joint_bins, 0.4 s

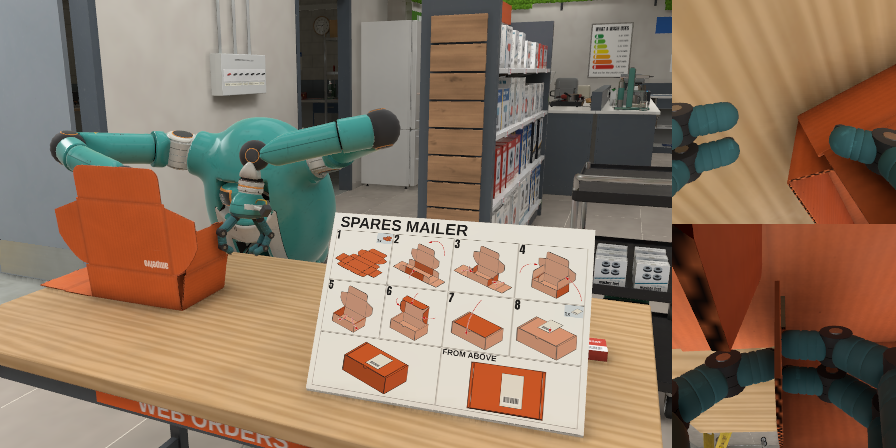R joints 111 65 -84 113 67 -73 -9, 571 -155 41, 42 -2 -91, 4 100 0, 0, tips 0 -10 130, 12 5 131, -12 4 131. L joints 125 76 -91 125 -85 69 43, 459 152 88, 16 -11 -98, 82 -53 19, 50, tips 0 34 131, 12 -33 132, -12 -33 132. Torso joints 378. Base. Camera 1725 821 501, -92 -31 -24, -32 95 -1

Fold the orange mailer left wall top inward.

128 128 128 128 128 128 128 0 128 128 128 128 128 128 128 128 128 130 124 128 128 128 131 143 103 128 128 127 128 128 128 128 128 128 128 128 128 128
